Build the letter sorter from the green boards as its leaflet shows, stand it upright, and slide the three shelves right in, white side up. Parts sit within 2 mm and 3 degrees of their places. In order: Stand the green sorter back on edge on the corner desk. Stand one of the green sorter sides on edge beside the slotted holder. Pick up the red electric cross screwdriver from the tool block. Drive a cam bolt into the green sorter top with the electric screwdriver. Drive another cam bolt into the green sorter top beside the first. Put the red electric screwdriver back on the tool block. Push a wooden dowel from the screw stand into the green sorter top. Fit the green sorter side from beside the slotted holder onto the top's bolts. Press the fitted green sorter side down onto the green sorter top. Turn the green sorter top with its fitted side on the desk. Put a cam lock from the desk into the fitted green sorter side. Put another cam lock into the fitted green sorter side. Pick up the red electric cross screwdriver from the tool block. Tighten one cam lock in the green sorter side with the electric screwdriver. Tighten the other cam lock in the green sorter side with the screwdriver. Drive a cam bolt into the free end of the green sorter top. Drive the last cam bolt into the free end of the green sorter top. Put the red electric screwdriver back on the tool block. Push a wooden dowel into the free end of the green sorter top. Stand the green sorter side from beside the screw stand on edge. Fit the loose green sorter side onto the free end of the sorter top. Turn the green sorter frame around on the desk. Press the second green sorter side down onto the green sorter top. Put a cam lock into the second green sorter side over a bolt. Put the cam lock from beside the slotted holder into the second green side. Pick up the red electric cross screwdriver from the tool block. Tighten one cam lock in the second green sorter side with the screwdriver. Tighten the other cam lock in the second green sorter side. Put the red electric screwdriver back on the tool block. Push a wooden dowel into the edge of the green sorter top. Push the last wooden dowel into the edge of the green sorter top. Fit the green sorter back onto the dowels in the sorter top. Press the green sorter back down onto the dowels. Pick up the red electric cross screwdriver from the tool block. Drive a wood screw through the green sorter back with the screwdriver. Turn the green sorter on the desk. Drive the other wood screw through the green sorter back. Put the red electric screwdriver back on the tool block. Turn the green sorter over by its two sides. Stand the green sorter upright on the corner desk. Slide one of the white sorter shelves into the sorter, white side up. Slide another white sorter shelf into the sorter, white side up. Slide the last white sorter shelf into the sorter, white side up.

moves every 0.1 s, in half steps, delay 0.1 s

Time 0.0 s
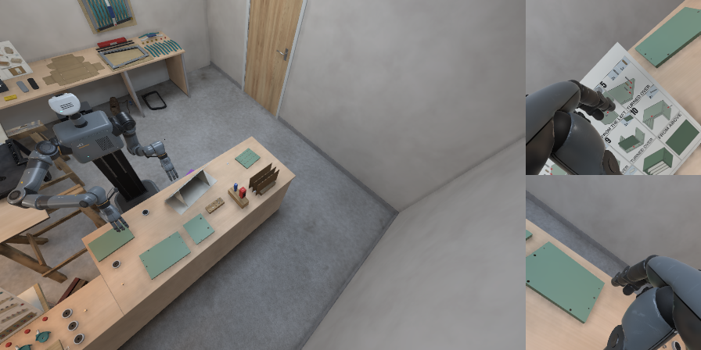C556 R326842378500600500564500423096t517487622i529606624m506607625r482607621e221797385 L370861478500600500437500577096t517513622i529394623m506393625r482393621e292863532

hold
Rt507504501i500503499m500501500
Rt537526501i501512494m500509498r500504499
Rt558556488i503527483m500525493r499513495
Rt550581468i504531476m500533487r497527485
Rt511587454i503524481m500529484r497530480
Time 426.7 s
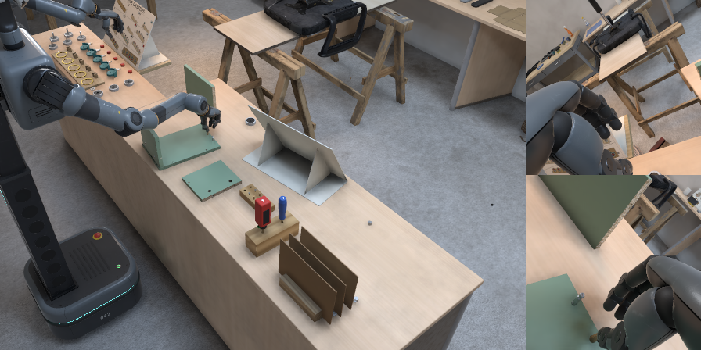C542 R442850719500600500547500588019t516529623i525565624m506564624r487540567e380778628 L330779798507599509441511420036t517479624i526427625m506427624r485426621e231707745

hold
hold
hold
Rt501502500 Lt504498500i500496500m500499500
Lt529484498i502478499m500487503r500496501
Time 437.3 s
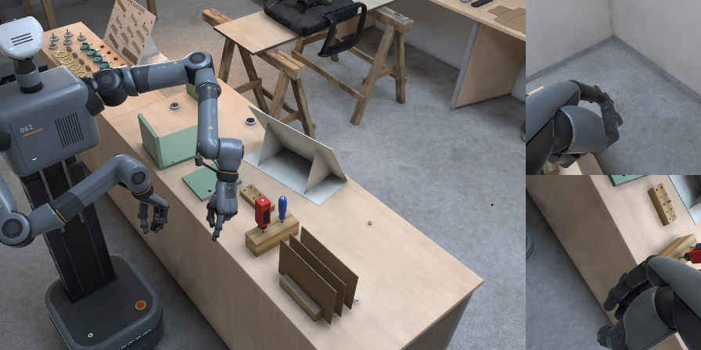C542 R419804517488585449556548568018t517530624i525565624m506564624r487540567e338769481 L468784509455589500460480589000t535422594i530390621m506460565r487463559e456718613

B547500500
B540500500
B531500500
B521500500
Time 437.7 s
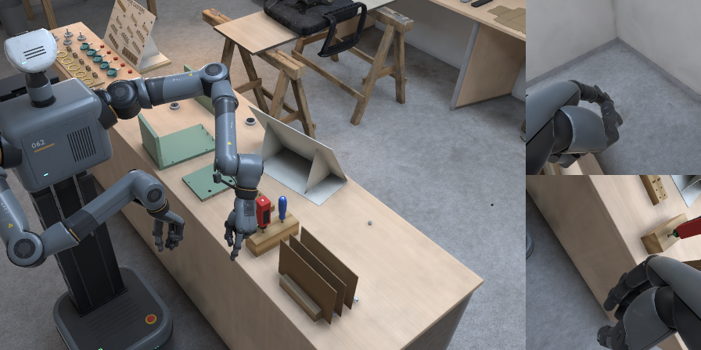C542 R430804504488586449556548568018t517530624i525565624m506564624r487540567e348769470 L480785495455589501460480589000t535422594i530390621m506460565r487463559e465718601

B511500500
B503500502
B500500508
B500500516
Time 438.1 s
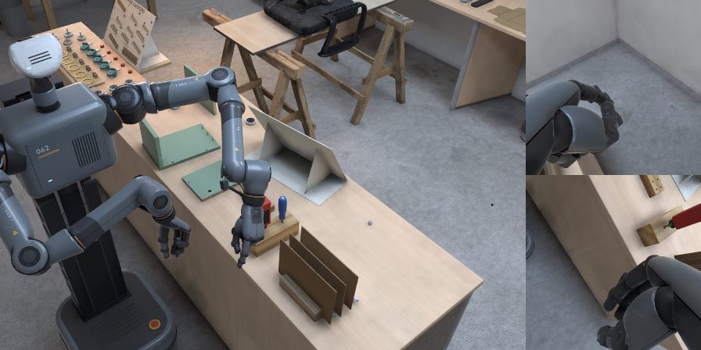C542 R434804500489585449556548568018t517530624i525565624m506564624r487540567e352769465 L484784491455589500460480589000t535422594i530390621m506460565r487463559e469718598

B500500525
R504502500500498500500 L504502500 B500500532
B500500539
L500498504 B500500546
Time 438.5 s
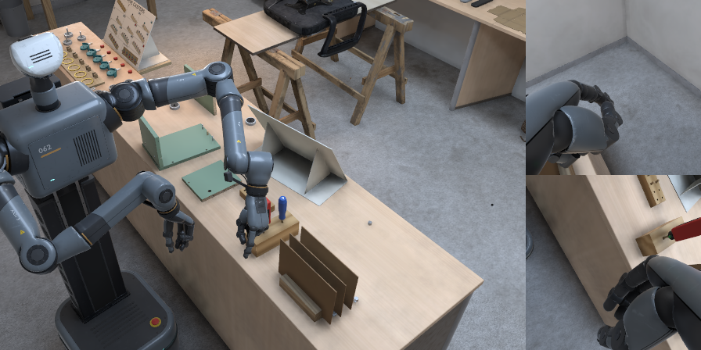C542 R439804507493586449549548573018t517530624i525565624m506564624r487540567e361769466 L489784502455589497453480586000t535422594i530390621m506460565r487463559e465718609

B499500553
L500500504 B499500559
R500498502 B500500564
B501500568
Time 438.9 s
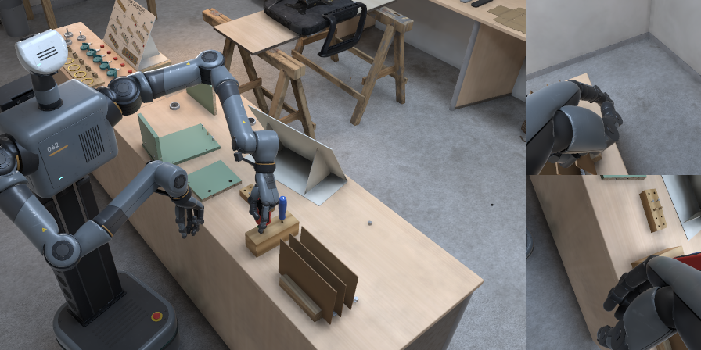C542 R445804522501585448539548579018t517530624i525565624m506564624r487540567e373769470 L496784525456590490441480578000t535422594i530390621m506460565r487463559e458718625

B500500572
B500500576
R498500502 B500500580
L498498502 B500500582
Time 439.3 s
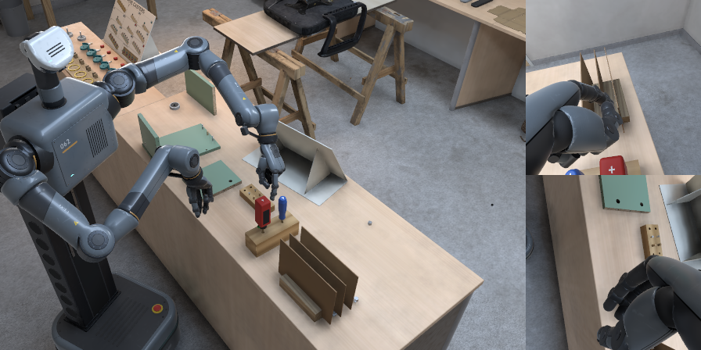C542 R453804548513586450518548586018t517530624i525565624m506564624r487540567e398769482 L501784563460589480424480561000t535422594i530390621m506460565r487463559e436718654

B500500583
B500500583
B500500583
B500500581
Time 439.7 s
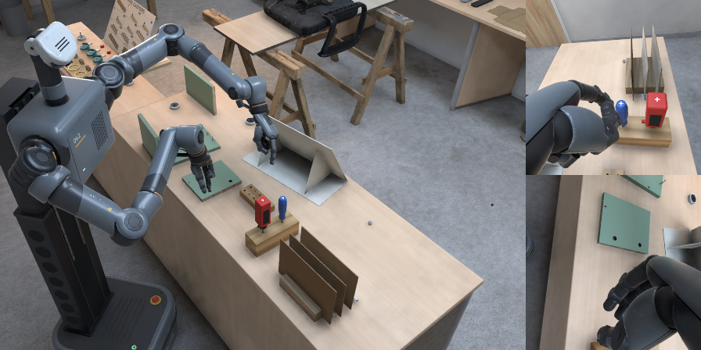C542 R453804573524585454499548588018t517530624i525565624m506564624r487540567e412769494 L496784598465589472412480543000t535422594i530390621m506460565r487463559e417718670

B500500579
B500500576
B500500572
B500500568
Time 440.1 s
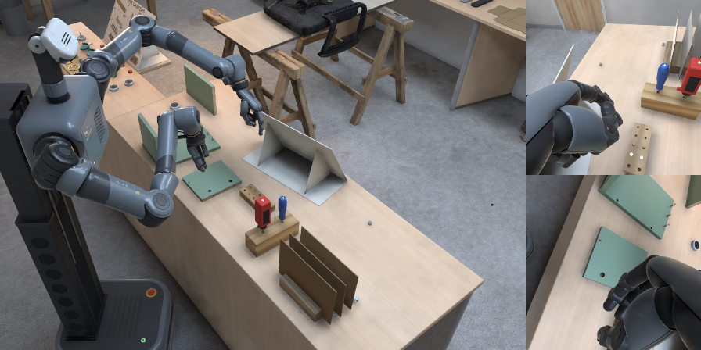C542 R446804602536585462475548584018t517530624i525565624m506564624r487540567e429769517 L481784638474589463404480518000t535422594i530390621m506460565r487463559e382718687

B500500562
B500500557
L500498498 B500500550
B500500544
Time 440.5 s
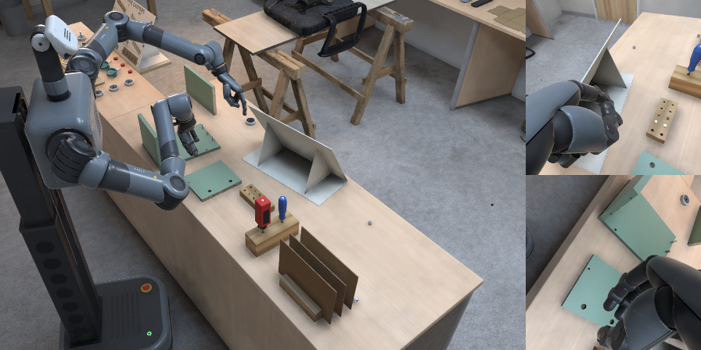C542 R437804621542585469460548578018t517530624i525565624m506564624r487540567e435769533 L465784663482589459402480500000t535422594i530390621m506460565r487463559e360718692

R502500498 B500500536
L502500496 B500500528
R502500496 B500500520
B500500512
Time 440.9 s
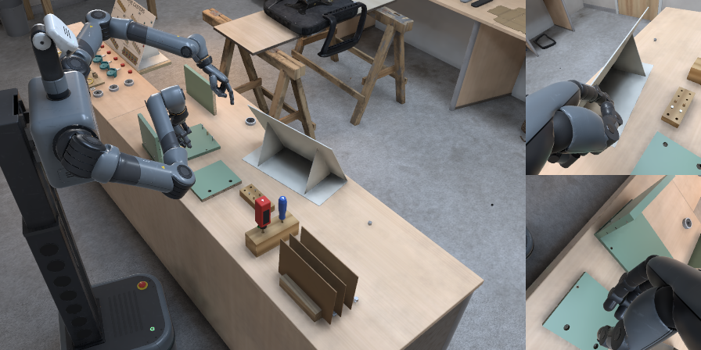C542 R431804630545585474453548574018t517530624i525565624m506564624r487540567e437769541 L455784674486589458402480491000t535422594i530390621m506460565r487463559e349718693

B500500505
L502500498
hold
hold
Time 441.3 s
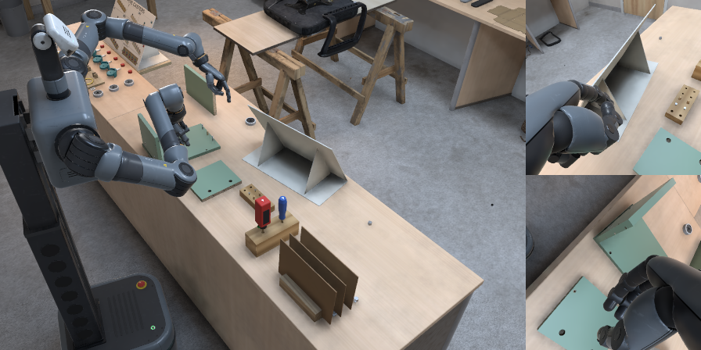C542 R429804631545585475451548573018t517530624i525565624m506564624r487540567e438769543 L452784676487589457403480488000t535422594i530390621m506460565r487463559e347718694

hold
Rt504501500i500504501m500501501
Rt527513497i502523501m500513504r500499507
Rt546531485i505554492m500545503r500509533
Rt545548469i507563479m500572488r497550552
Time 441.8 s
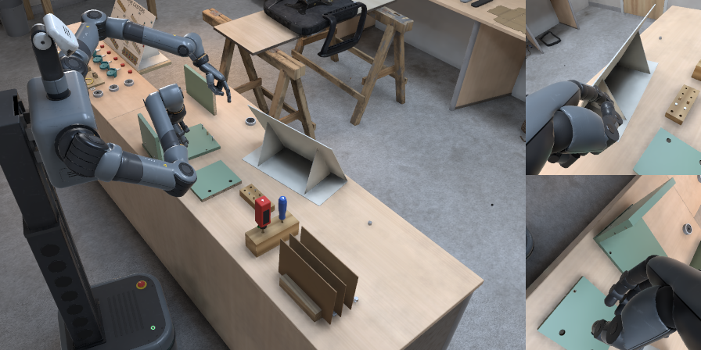C542 R429804631545585475451548573028t545541621i528591626m506581629r487539579e438769542 L452784676486589457403480488000t535422594i530390621m506460565r487463559e347718694

Rt520555458i505548475m500566478r492593529
Rt497544465i503526480m500539479r491593495
Rt486526480r494556477
Rt494507495i500503498m500502498
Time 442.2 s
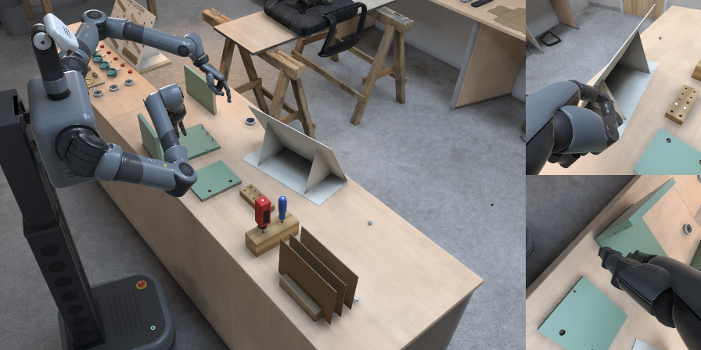C542 R429804631545585475451548573028t564599577i533640599m506647608r479640602e438769542 L452784676486589457403480489000t535422594i530390621m506460565r487463559e347718694

Rt494498505i499493507m500474515r501495504
Rt493490513i498481516m500421512r505448522
Rt484484515i497477517m500399473r509405500
Rt478481514i498480513m500427441r507410457
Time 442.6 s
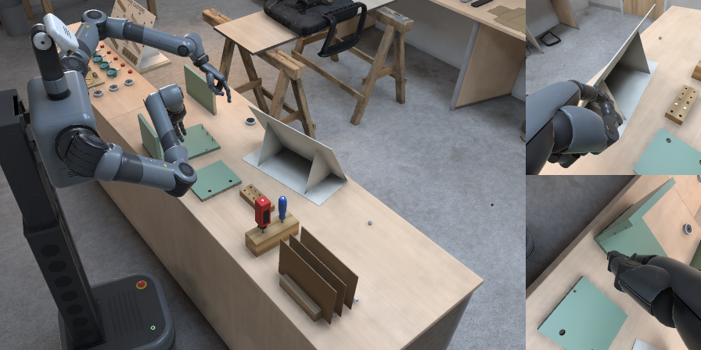C542 R429804631545585475451548573000t556594585i532628611m506590625r482609618e438769542 L452784676486589457403480489000t535422594i530390621m506460565r487463559e347718694

Rt483489506i499486507r503449443
Rt490494501
Rt497496502m500500494
Rt498497502r500501494
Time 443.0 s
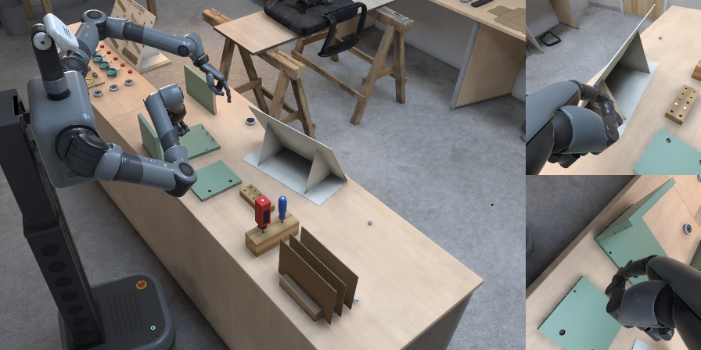C542 R429804631545585475451548573000t536579594i530610620m506540566r487537564e438769542 L452784676486589457403480488000t535422594i530390621m506460565r487463559e347718694

R500504500 L500508500
R498512500t499500499r500501497 L498524500
R498522502t500500499 L496548500
R496532502 L494570502
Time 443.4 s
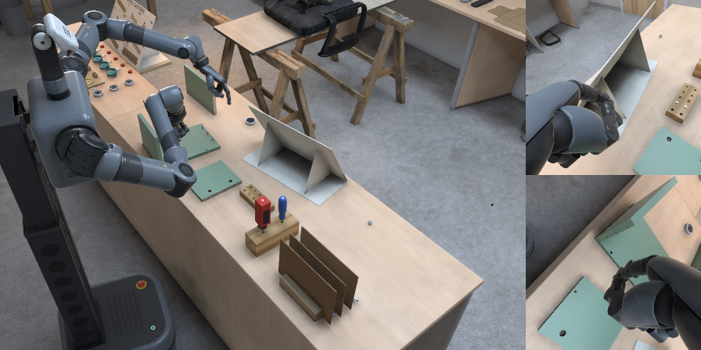C542 R429806631545585475451548573000t535577595i530610620m506540565r487538560e438769542 L452788676486590458403480488000t535422594i530390621m506460565r487463559e347719694

R496542502500498500500 L492588504500498500500
R496552504 L492600502
R494556504 L492604502
R494556502502498500500 L492606502e518540496
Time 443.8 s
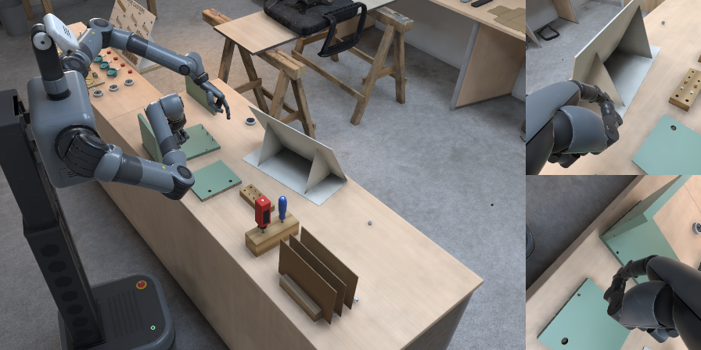C542 R428817632545585475451548573000t535577594i530610620m506540565r487538559e435772542 L450811677486589457403479488000t535422594i530390621m506460565r487463559e350729694

R496548502 L492598502500498498500e518538494
R498540502 L492586502e516538494
R496530502 L492570502502498500500
R496520502 L496548500
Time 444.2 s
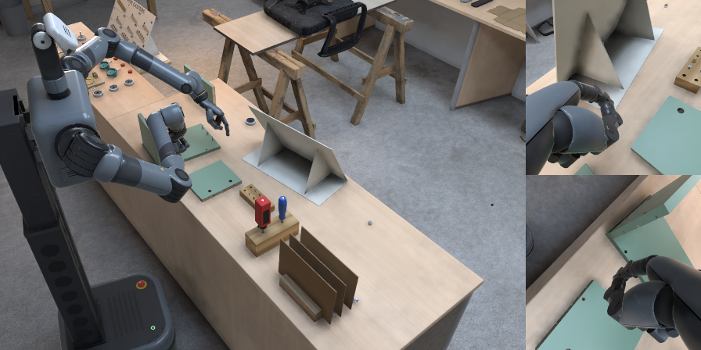C542 R427826633546586475450547572000t535577594i530610620m506540565r487538559e433775541 L449830677487589457403480487000t535422594i530390621m506460565r487463559e354737692

R498512500 L498526502
hold
L500500500
R500498500
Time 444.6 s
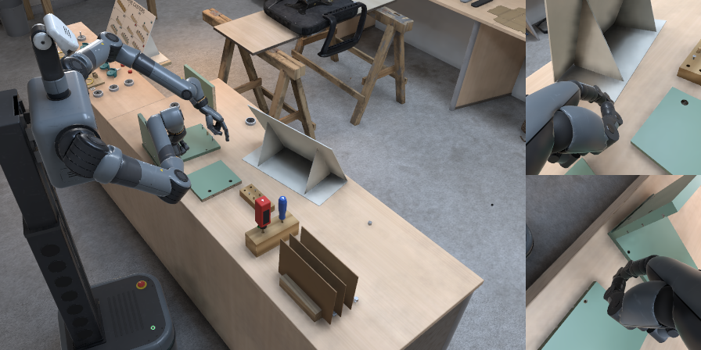C542 R427828633546586476450547572000t535577594i530610620m506540565r487538559e433775541 L448834677487590457403480487000t535422594i530390621m506460565r487463559e355739692

hold
hold
R502518494 L498518492
R502536486500500498500 L496538484
R504554476 L494556476
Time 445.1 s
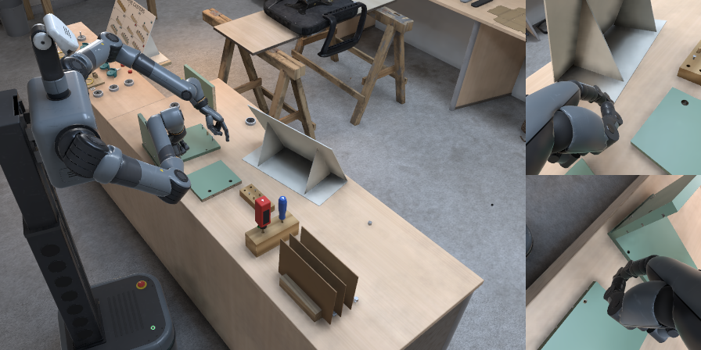C542 R427831632546585476450548572000t535577594i530610620m506540565r487538559e432777540 L448837676487590458403480487000t535422594i530390621m506460565r487463559e355741691

R506562476 L494564474
R506562482500498500500 L494564478
R504554492 L494558484
R504542498 L496546492500500498500
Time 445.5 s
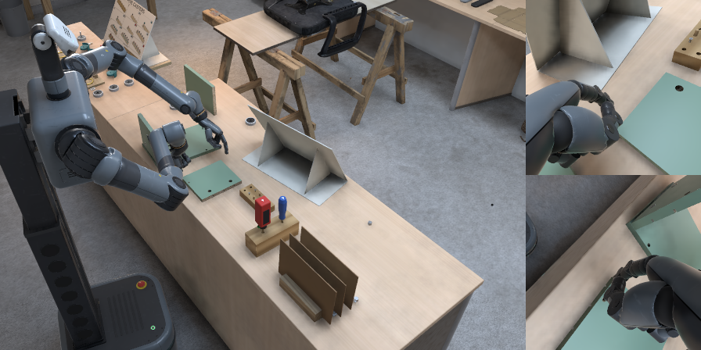C542 R429842628546585476450548572000t535577594i530610620m506540565r487538559e431779537 L447849672487589457403479487000t535422594i530390621m506460565r487463559e358748689

R502534500 L494538498
R500526500 L498526500
R500520500 L500520498
R500510500 L500510500
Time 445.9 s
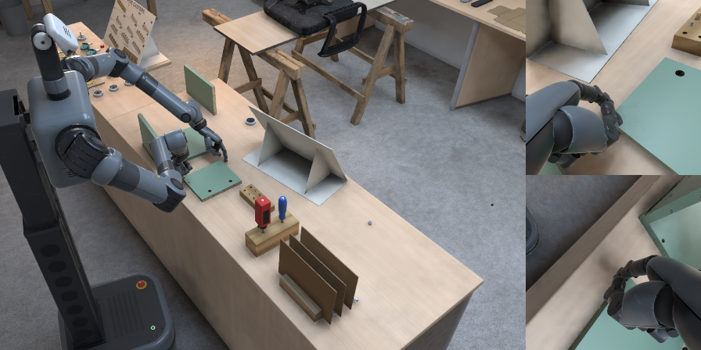C542 R429851628547585476450548572000t535577594i530610620m506540565r487538559e428781537 L446858670487590457403480487000t535422594i530390621m506460565r487463559e359754687

hold
hold
L500500500
R500500500
R500504500 L500502500
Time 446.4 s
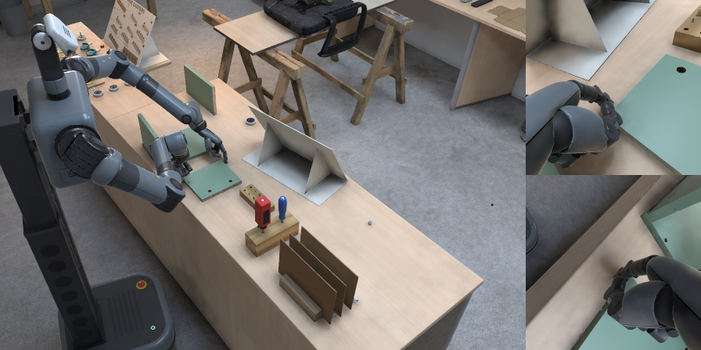C542 R429851628547585476450548572000t535577594i530610620m506540565r487538559e428781537 L446858670488590457403480487000t535422594i530390621m506460565r487463559e360754686

R500506500 L500506500e506498498
hold
hold
hold
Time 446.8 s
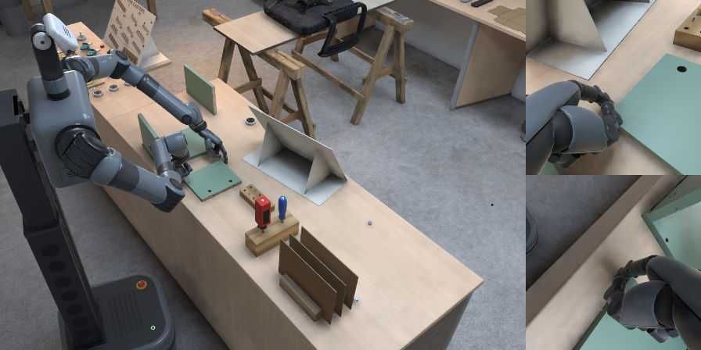C542 R429852628547585476450548572000t535577594i530610621m506540565r487538559e428781538 L447859671488590457403481487000t535422594i530390621m506460565r487463559e360754686

R504500502 L496500496
R506498504 L492498494
R508498506 L492498494
R508500506 L492500494
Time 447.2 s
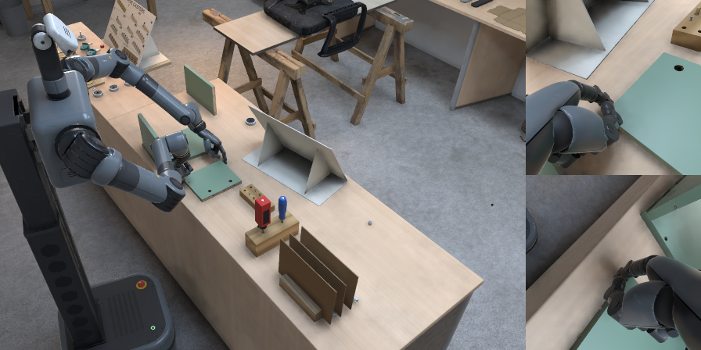C542 R430852629546585476450548572000t535577594i530610621m506540565r487538559e428781538 L445859670488590457403480487000t535422594i530390620m506460565r487463559e360753687

R510500506 L492500492
R510500506 L490500494
R508500504
hold
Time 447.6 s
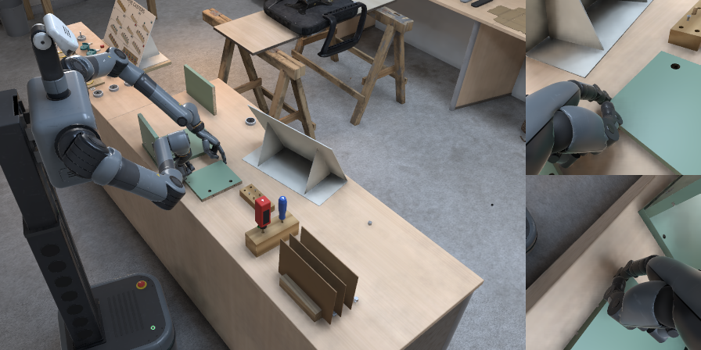C542 R431852630546586476449548572000t535577594i530610620m506540565r487538559e428780539 L444859669488590458403480486000t535422594i530385618m506460565r487463559e359753687

Li499506502
hold
R506498502 L496500494i499507503
R510498504 L494500492
R512498506i500499501 L490500492i499510504
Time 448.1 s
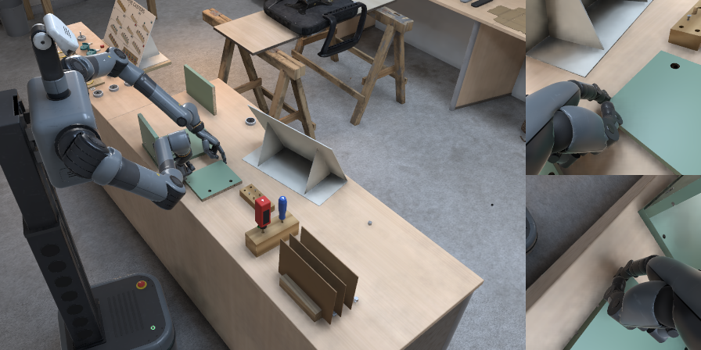C542 R432852630546586476448548571000t535577594i530611620m506540565r487538559e428780540 L444859669488590457403480486000t535422594i530384618m506460565r487463559e358752688

R510492504 L490494492i499509504
R510482502i500498501 L492488490i499513505
R510476502i500497501 L494482490i499514506
R510472500i500496501 L494478490i498515506
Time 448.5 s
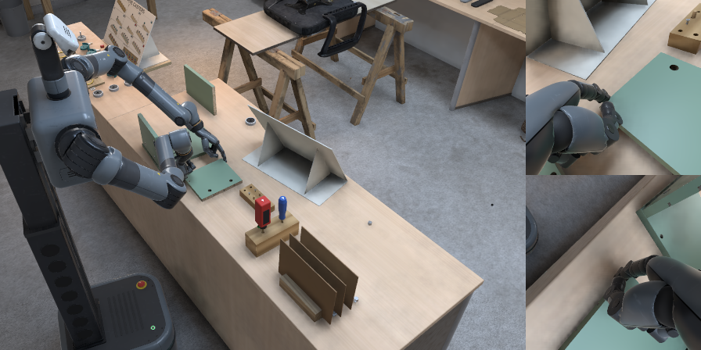C542 R432849630546586476448548571000t535577594i530612620m506540565r487538559e429779540 L444856669489590458403481485000t535422594i530383617m506460565r487463559e357750689

R512468498i500497501 L496474486
R514466496i500496501 L498470484i498517506
R516464494 L500468482i498518506
R518462492i500495502 L500468480i498518506
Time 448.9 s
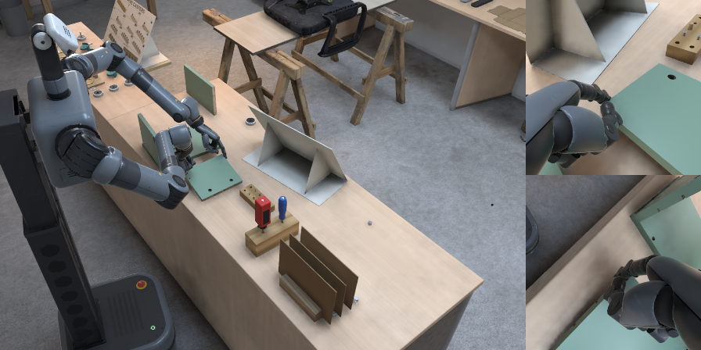C542 R433844629546586476447548570000t535577594i530612620m506540565r487538559e431778538 L445850667489590458403481485000t535422594i530384618m506460565r487463559e356748690

R520460488 L500466478
R522456486i499494502 L502464474i498519506e500478506
R526458482i499494502 L506464470500504502500
R528460480506506498500i499493502 L510464466504504506500i498520506
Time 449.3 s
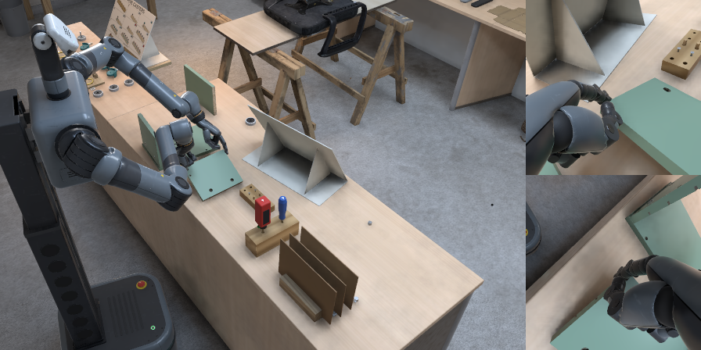C542 R435835625546586477447547570000t535577594i530611620m506540565r487538559e435776533 L447841664489590458403481485000t535422594i530386619m506460565r487463559e355743691

R532464474512508502500 L514460460512504512500i498521506
R534468468516508506500i499494502 L516458456520504518500i498522506
R538472466516506508500 L519460452524504520500i498522506
R540474464518506508500i499494503 L521462450524506520500i498522506
